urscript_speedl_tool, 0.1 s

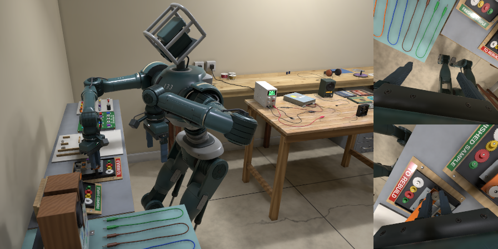R -387 680 1086, 0 100 0, -41 0 -91, 18. L -105 523 923, 0 100 0, -49 0 87, 110. Base. Camera 755, 0 41 91, 100 0 0

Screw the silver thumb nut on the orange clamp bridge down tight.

speedl(in_tool([0.000, 0.000, 0.000, 0.00, 0.00, 0.06]), a=5) # right
rq_move(191) # right
speedl(in_tool([0.000, 0.000, 0.000, 0.00, 0.00, 0.00]), a=5) # left
rq_move(0) # left
set_base([0.000, 0.000, 0.00])
